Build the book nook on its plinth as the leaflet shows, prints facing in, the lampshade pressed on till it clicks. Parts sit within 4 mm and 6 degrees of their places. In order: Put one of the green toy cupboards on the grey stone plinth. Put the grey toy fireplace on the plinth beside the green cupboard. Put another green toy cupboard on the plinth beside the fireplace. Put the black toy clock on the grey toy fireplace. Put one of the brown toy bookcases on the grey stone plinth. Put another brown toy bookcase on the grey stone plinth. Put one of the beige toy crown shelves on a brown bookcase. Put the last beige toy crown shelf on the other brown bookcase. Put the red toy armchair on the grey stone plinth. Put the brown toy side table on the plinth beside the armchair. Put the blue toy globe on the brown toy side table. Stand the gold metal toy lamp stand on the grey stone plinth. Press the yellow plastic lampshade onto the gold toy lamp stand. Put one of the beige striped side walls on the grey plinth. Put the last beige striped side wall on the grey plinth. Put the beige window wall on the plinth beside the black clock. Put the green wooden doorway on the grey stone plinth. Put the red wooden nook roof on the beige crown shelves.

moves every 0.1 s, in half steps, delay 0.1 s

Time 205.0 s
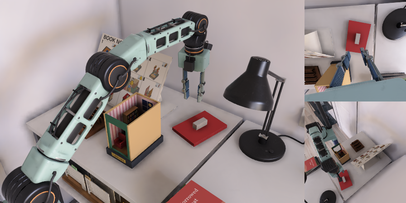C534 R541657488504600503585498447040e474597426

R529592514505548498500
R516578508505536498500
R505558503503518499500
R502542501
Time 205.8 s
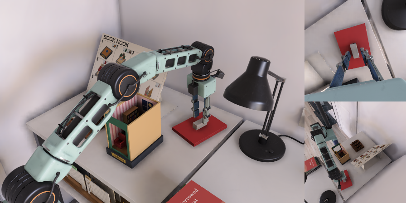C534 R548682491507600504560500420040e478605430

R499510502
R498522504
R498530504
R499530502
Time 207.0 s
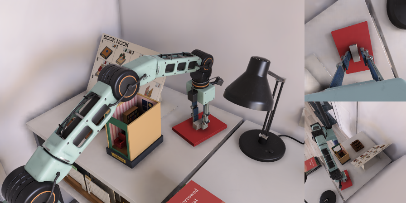C534 R548690491506600505560500420040e478606431

hold
hold
hold
hold
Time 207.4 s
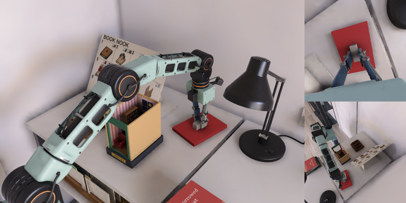C534 R548690491506600505560500420023e478607431

R500498500
R500484500
R500466500
R498448495
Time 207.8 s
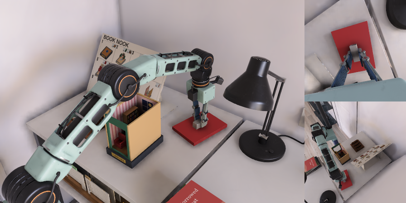C534 R548688491506600505560500420023e478606431

R496432485498496499500
R492416474498494499500
R487410463500494500500
R483410452500492500500
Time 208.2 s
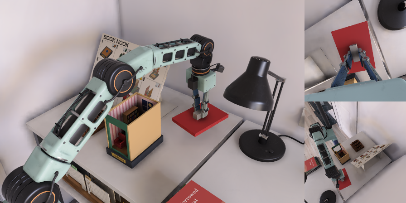C534 R547673488507600505562500422023e476600428

R478410445500492500500
R473416445499494502500
R465420443499494502500
R456424443497492501500
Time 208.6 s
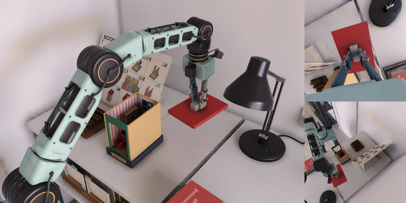C534 R542654476506600506566500425023e469587419

R446428445498492499500
R433436455500492500500
R421448466499494502500
R408464480497494501500
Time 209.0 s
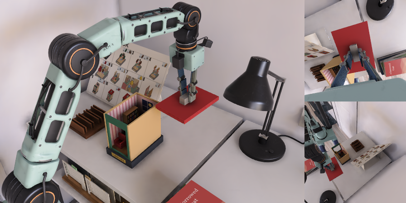C534 R529639465507600507570500429023e457574407

R398476491497492501500
R395488501499492502500
R396498508499494502500
R396504514499494502500
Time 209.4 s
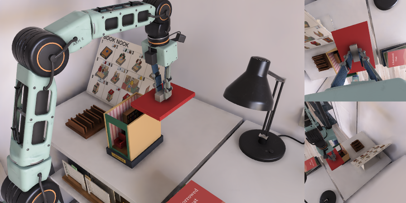C534 R507635463506600506574500433023e443566397

R401506512499492502500
R418508509
R435512506501496503500
R458518504
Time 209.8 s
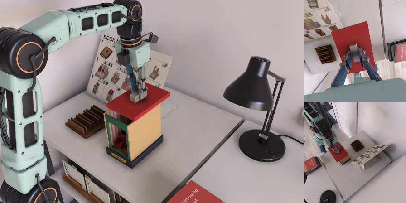C534 R487637466506600506577500436023e434563390

R479520503
R493512501500500500500
hold
hold
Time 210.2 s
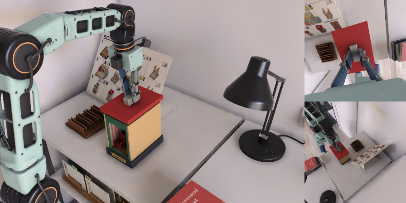C534 R483640466505600507577500437023e432562388

hold
R502506501
R499514502
R499516502
R500512500
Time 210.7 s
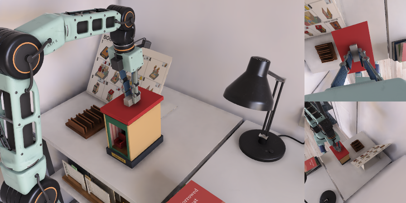C534 R483641466505600507577500437023e432562388

R500508500
R500508500
R500510500
R501510498
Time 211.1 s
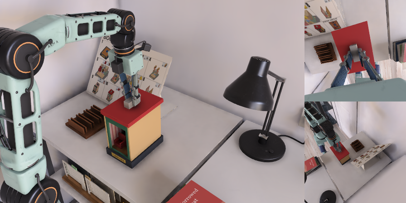C534 R483644466505600507577500437023e432563389

R500508500
R500508500
hold
hold
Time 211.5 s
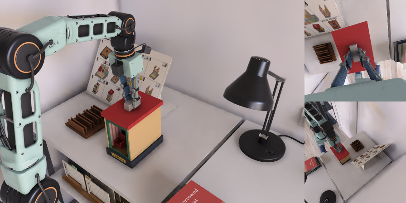C534 R483646466505600507577500437023e433563389

hold
R500504500500500500519
hold
hold
R500500500
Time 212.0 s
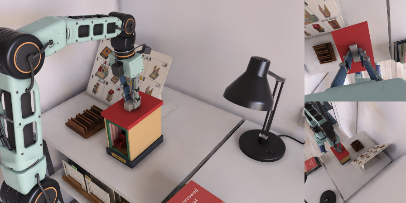C534 R483646466505600507577500437030e433563389

hold
hold
R500490500
R500474500
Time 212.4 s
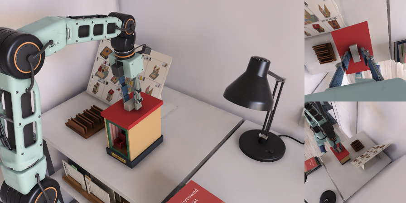C534 R483646466505600507577500437042e433563389

R498456499
R497440496
R487434485
R474432467
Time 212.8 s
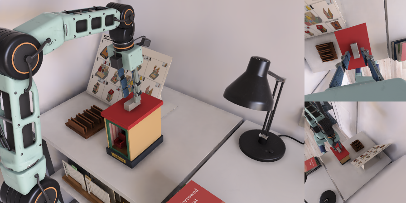C534 R483637466505600507577500437042e432562387

R463440456
R462454455
R465468461
R471476468
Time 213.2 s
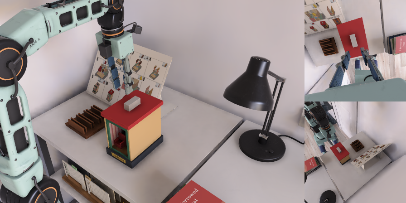C534 R476625458505600507577501437042e426561378

R484486479
hold
hold
hold
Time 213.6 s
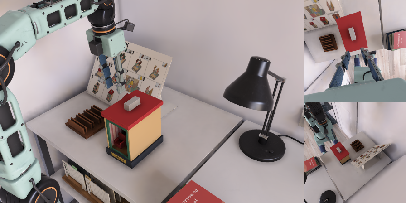C534 R472621453505600507578501437042e423561373

R500500500
hold
hold
hold
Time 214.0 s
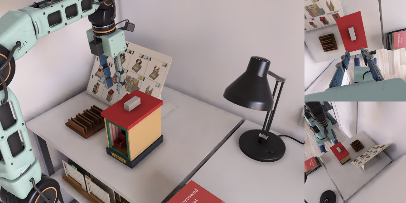C534 R472621453505600507577501437042e423561374

hold
hold
hold
hold
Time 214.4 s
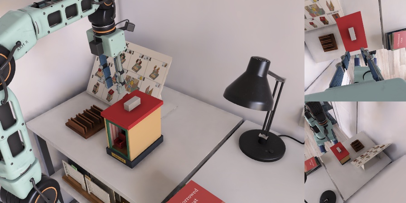C534 R472621453505600507577501437042e423561374

done
